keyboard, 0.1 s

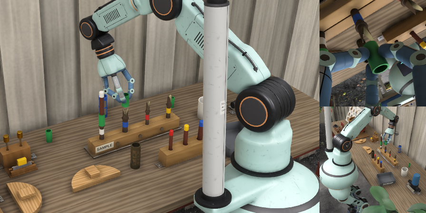R -72 873 1496, 40 88 -26, 83 -47 -30, 18, tips 0 -14 143, 17 8 145, -17 8 145. Base. Camera 1046, 3 51 86, 100 -5 0

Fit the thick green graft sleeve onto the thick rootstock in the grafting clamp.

> f2 w1 j1 x15
